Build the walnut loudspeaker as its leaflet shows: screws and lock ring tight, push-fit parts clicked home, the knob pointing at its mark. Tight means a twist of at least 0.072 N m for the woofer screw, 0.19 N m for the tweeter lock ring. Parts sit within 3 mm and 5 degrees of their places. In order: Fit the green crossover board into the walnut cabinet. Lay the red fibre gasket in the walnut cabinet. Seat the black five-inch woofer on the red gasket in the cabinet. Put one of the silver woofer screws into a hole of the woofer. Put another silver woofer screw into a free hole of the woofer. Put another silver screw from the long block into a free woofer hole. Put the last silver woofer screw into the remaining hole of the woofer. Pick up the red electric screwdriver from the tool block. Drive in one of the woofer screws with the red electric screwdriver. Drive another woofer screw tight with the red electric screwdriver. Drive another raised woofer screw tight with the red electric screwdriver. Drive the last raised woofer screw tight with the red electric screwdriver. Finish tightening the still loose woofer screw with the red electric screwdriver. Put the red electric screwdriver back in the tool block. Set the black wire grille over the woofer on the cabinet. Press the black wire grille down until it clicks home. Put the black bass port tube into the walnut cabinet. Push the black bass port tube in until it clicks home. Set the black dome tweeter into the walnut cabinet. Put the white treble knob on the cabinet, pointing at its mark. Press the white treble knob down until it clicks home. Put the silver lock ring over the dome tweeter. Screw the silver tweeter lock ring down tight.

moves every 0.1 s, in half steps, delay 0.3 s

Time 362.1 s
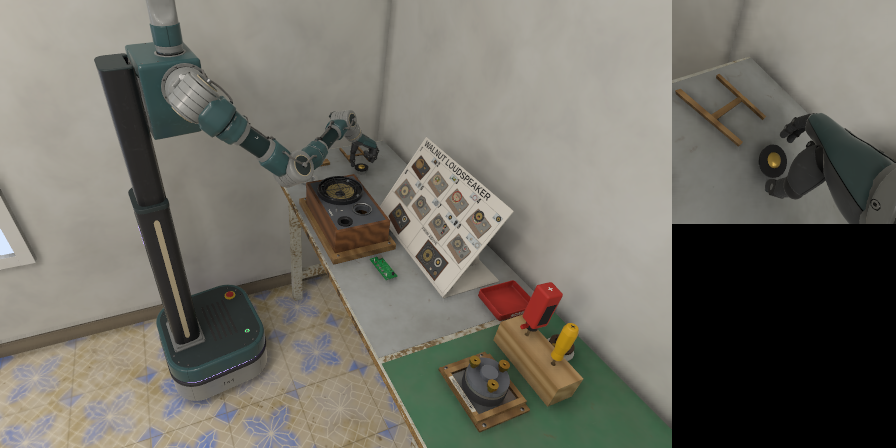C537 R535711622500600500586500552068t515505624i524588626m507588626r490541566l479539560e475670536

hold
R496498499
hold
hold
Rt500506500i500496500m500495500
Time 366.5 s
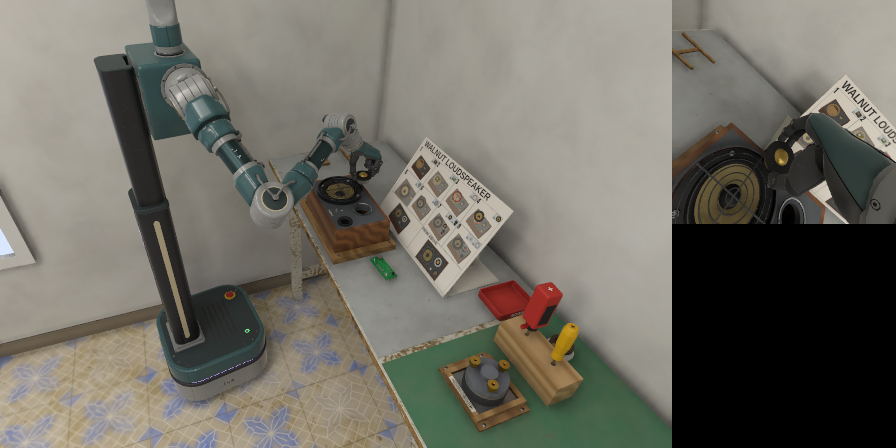C537 R530681549500600500585500552047t515515624i524578625m506578625r490542556l478541551e468656471

R495516438
R495528468
R496524489
hold
hold
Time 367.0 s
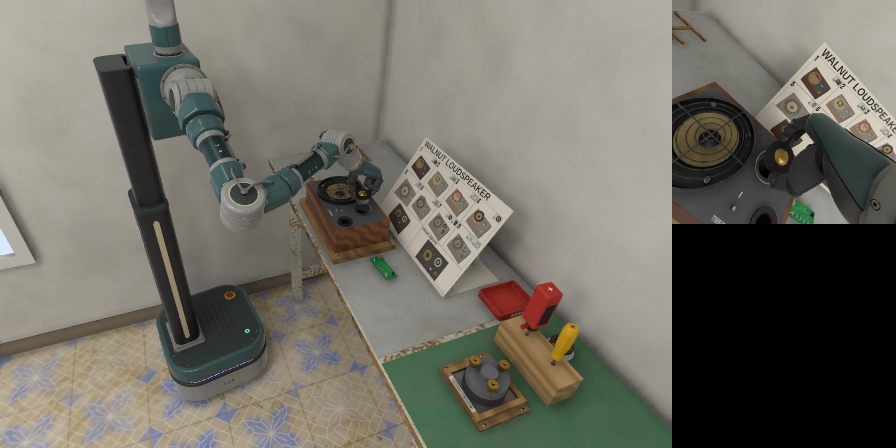C537 R529684527500600500585500552047t515515624i524578625m506578625r490542556l478541551e455642452

hold
R498498501
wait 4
R497508499
R497520499
R497524499
R498520501
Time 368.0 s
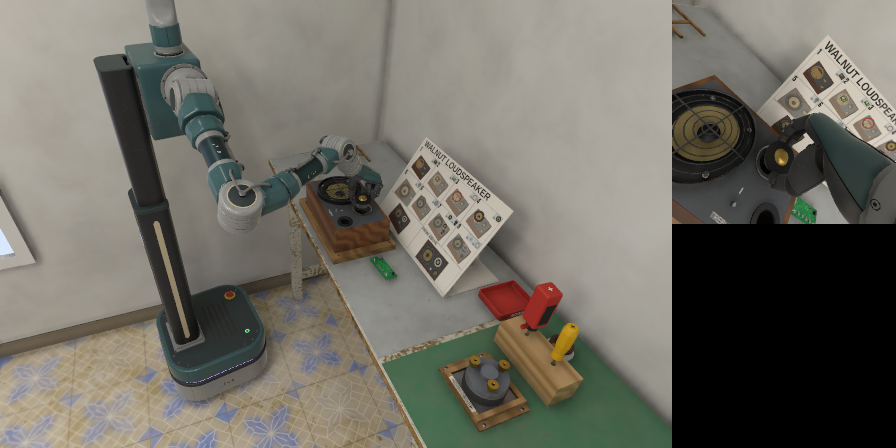C537 R529686526500600500585500552047t515515624i524578625m506578625r490542556l478541551e453643452

R498516501t502517498i498492499m501492499r500501499l500501499
R496516501
R496510501
hold
hold
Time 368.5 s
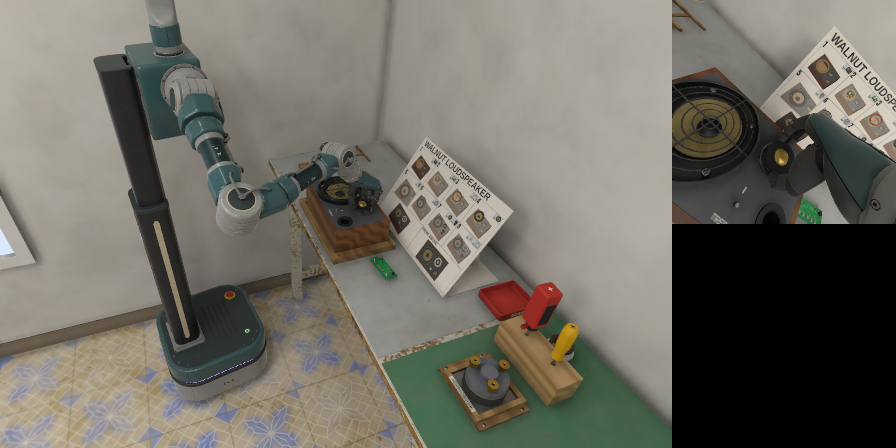C537 R529691526500600500585500552047t515515624i524578625m506578625r490542556l478541551e452646452

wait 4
R496502501t500509499i499496499m500496499
Rt500501500i500499500m500499500
Rt500499500i500501500m500501500
Rt500499500i500502500m500502500
Rt500499500i500503500m500503500
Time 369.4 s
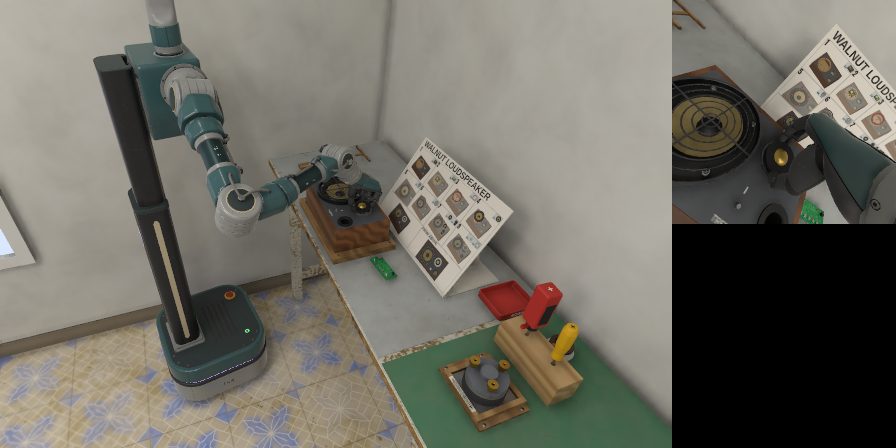C537 R529692526501600500585500552048t516515625i523578625m507578625r490543555l478542551e452647453

Rt500497500i500503500m500504501
Rt500495500i500504500m500508501r500499504l501499503
Rt500496500m500508501l500499503
Rm500504500r500498507l501498506
Rm500500499r500499504l500499503
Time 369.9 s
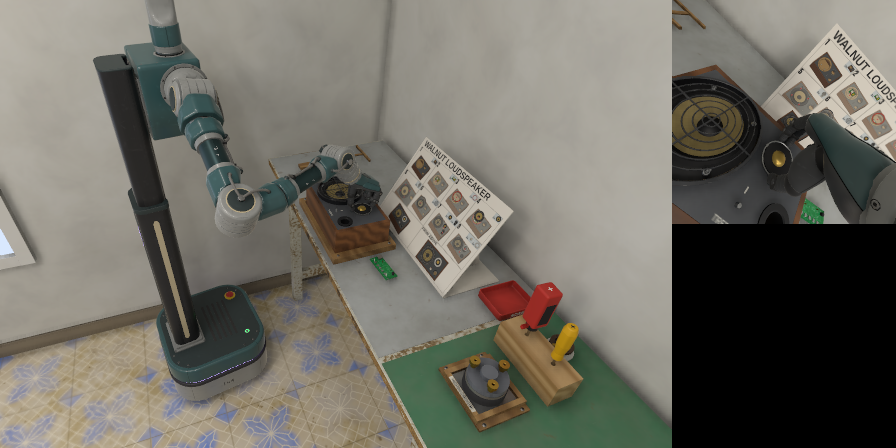C537 R529693526500600500585500552052t515513625i523581625m507579625r490543555l478542551e452647453

hold
Rm500499500r500500502l500500502
Rt500501500r500500502
Rr500500502
Ri501501500r500500502l501500502
Rr500500502
